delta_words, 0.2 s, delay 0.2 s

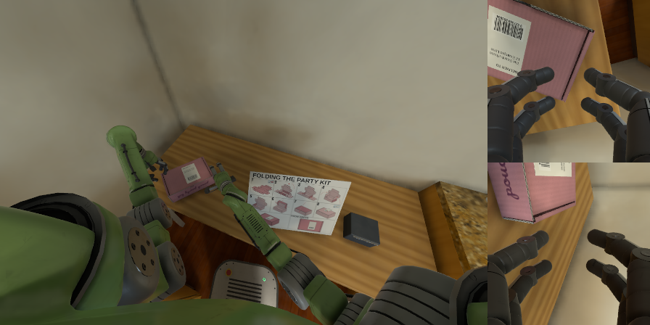R -135 686 446, -41 47 78, -22 -88 41, 40, tips 19 -28 147, 18 28 147, -18 28 147, -18 -28 147. L -407 656 416, 7 100 4, -66 8 -74, 30, tips 19 23 147, 18 -23 147, -18 -23 147, -18 23 146. Base. Camera 852, 0 81 59, 100 0 0

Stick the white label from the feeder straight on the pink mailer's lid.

done
